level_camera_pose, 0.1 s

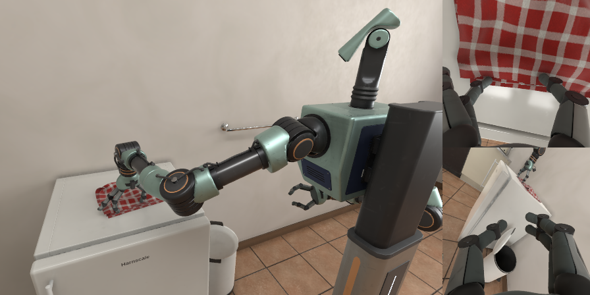R 348 575 920, -98 12 -13, -17 -70 69, 30, tips 0 -24 145, 12 23 147, -12 23 146. L -337 550 798, -11 99 13, 77 1 63, 107, tips 0 47 145, 12 -103 128, -12 -50 147. Camera 1419, 1 35 94, 100 -4 0
R587644480402512487483430569030t500500500i500500500m500500500 L416637450489599513577501563107t500500500i500500500m500500500

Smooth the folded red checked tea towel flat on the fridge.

Ri500501499 L416638449491598515577497563106
